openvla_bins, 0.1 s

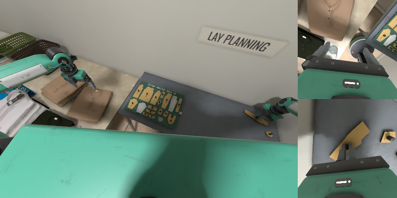R 834 140 761, 0 51 86, 15 85 -50, 10. L -406 -80 628, 0 52 86, 100 6 -4, 110. Base. Camera 746, 0 -52 -86

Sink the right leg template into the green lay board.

128 126 124 128 128 128 1 128 128 128 128 128 128 255 128 128 128
